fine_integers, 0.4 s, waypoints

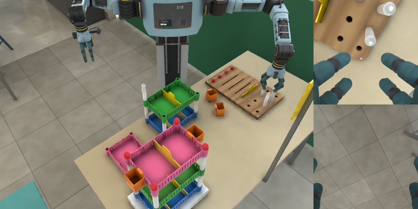R 232 -449 325, 0 0 -100, 98 22 0, 112, tips 19 -66 131, 19 66 131, -19 66 131, -19 -66 131. L 369 502 172, 2 -2 -100, 37 93 -1, 35, tips 18 26 131, 19 -26 131, -19 -26 131, -19 26 131. Base. Camera 1372 -21 1144, -67 -5 -74, -2 100 -5
23192,-44904,32491,19664,24489,25,11170,1857,-6587,13115,1857,6571,13121,-1857,6572,13120,-1857,-6573,13120,36850,50201,17222,5800,30640,-201,3542,1829,2585,13110,1857,-2577,13121,-1857,-2563,13107,-1857,2571,13122,0,0,0

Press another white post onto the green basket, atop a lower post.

23244,-44923,32464,19668,24494,26,11170,1857,-6583,13116,1857,6567,13123,-1857,6567,13123,-1857,-6567,13123,36792,50963,13954,5387,30672,-70,3619,1830,2581,13113,1857,-2608,13127,-1857,-2497,13122,-1857,2503,13137,5,0,0
